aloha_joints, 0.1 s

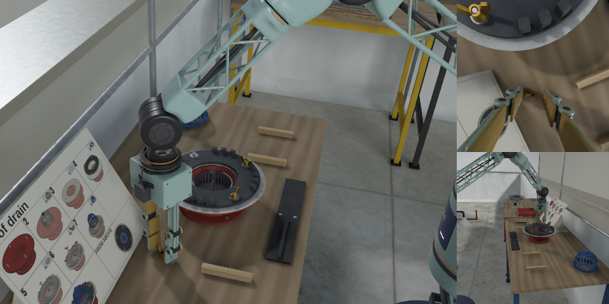R joints -25 52 85 0 43 -34, 840 378 33, 0 0 -100, -86 52 0, 50. Torso joints 146. Base. Camera 517 1266 931, 16 -82 -55, -97 -23 5
[-0.435, 0.913, 1.480, 0.006, 0.748, -0.598, 0.28, 0.146, 0.000, 0.000, 0.000]

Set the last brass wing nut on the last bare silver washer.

[-0.435, 0.913, 1.481, 0.006, 0.747, -0.598, 0.18, 0.146, 0.000, 0.000, 0.000]
